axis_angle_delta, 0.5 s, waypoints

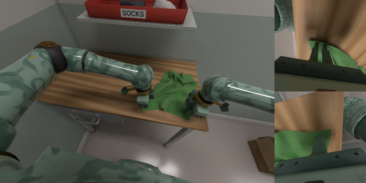R 428 -183 815, 0 14 -99, -100 -3 0, 0. L 433 22 815, 1 -14 -99, 100 1 1, 13. Base. Head 11 54. Camera 163 14 1301, 57 12 -81, 20 -98 0

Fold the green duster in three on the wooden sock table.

right position: -2.5 1.3 -0.1; rotation: 0.36 0.36 0.86 0.9
left position: -2.8 2.0 -0.3; rotation: 0.57 0.82 -0.04 0.4; gripper: 1.3
base: 0.0 0.0 0.0
